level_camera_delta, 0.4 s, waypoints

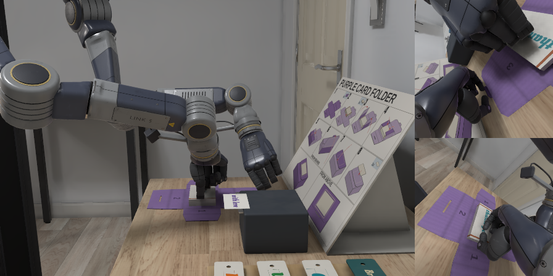R -18 351 930, 1 100 2, 13 -2 99, 0, tips 18 36 106, 19 58 107, 6 43 75, -10 40 66, -21 39 60. L 130 352 963, 38 92 3, 8 -7 99, 3, tips 18 -33 106, 18 -60 107, 6 -44 74, -10 -40 66, -21 -39 60. Base. Camera 363, 0 22 98, 100 2 0

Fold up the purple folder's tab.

R499511498499500501508t501497503i497509506m500500500r500500500l501500500 L516507500501500503501t500500500i499500501m500500499r500500500l500500500 B500500500
